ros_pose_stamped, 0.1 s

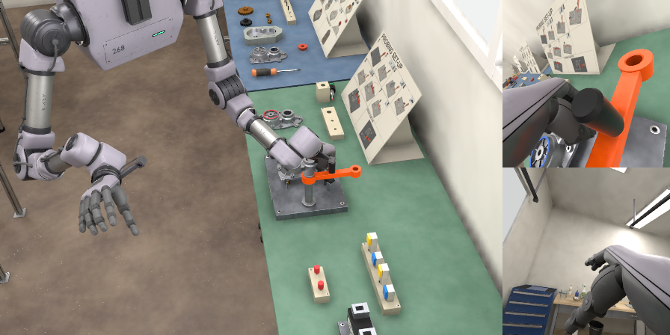R 569 -331 465, 88 -15 -44, 32 -50 80, 96, tips 15 -12 123, 26 105 124, 5 106 125, -16 106 122, -40 102 103. L 405 382 81, 0 0 -100, 38 -93 0, 21, tips 14 -28 124, 22 -65 126, 5 -63 125, -11 -40 63, -27 -38 57. Base. Camera 1423 -562 1333, -63 41 -66, 60 80 -7
right_pose: {position: {x: 0.5689, y: -0.3307, z: 0.4647}, orientation: {x: 0.757, y: 0.385, z: 0.423, w: 0.316}}
right_gripper: {position: 0.0960}
right_thumb: {thumb_x: 0.0150, thumb_y: -0.0121, thumb_z: 0.1231}
right_index: {index_x: 0.0259, index_y: 0.1054, index_z: 0.1244}
right_middle: {middle_x: 0.0050, middle_y: 0.1063, middle_z: 0.1253}
right_ring: {ring_x: -0.0161, ring_y: 0.1062, ring_z: 0.1217}
right_little: {little_x: -0.0397, little_y: 0.1020, little_z: 0.1032}
left_pose: {position: {x: 0.4049, y: 0.3819, z: 0.0811}, orientation: {x: -0.981, y: -0.192, z: 0.000, w: 0.001}}
left_gripper: {position: 0.0209}
left_thumb: {thumb_x: 0.0137, thumb_y: -0.0280, thumb_z: 0.1242}
left_index: {index_x: 0.0220, index_y: -0.0646, index_z: 0.1262}
left_middle: {middle_x: 0.0050, middle_y: -0.0633, middle_z: 0.1250}
left_ring: {ring_x: -0.0114, ring_y: -0.0401, ring_z: 0.0627}
left_little: {little_x: -0.0271, little_y: -0.0376, little_z: 0.0567}
base: {forward: 0.0000, left: 0.0000, turn_left: 0.000}

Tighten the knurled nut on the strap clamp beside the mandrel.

right_pose: {position: {x: 0.5688, y: -0.3307, z: 0.4646}, orientation: {x: 0.756, y: 0.386, z: 0.424, w: 0.315}}
right_thumb: {thumb_x: 0.0150, thumb_y: -0.0120, thumb_z: 0.1231}
left_pose: {position: {x: 0.4048, y: 0.3819, z: 0.0813}, orientation: {x: -0.998, y: -0.062, z: 0.000, w: 0.001}}
left_gripper: {position: 0.0061}
left_thumb: {thumb_x: 0.0177, thumb_y: -0.0521, thumb_z: 0.1162}
left_index: {index_x: 0.0210, index_y: -0.0497, index_z: 0.1212}
left_middle: {middle_x: 0.0050, middle_y: -0.0534, middle_z: 0.1210}
left_ring: {ring_x: -0.0114, ring_y: -0.0401, ring_z: 0.0600}
left_little: {little_x: -0.0271, little_y: -0.0376, little_z: 0.0548}
base: {forward: -0.0001, left: -0.0001, turn_left: 0.000}
